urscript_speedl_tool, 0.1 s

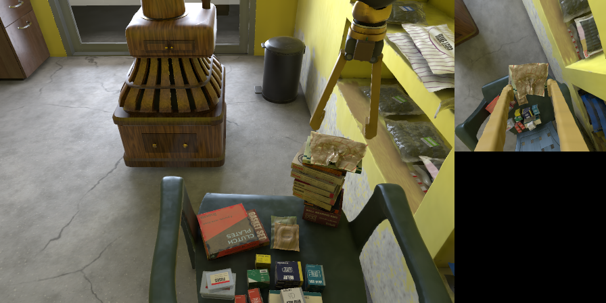R 273 462 640, 1 100 0, 95 -1 -31, 102. Camera 1167, -1 64 76, 100 1 0

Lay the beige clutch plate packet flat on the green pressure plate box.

speedl(in_tool([0.059, -0.003, -0.125, -0.01, -0.02, 0.00]), a=5)
rq_move(1)
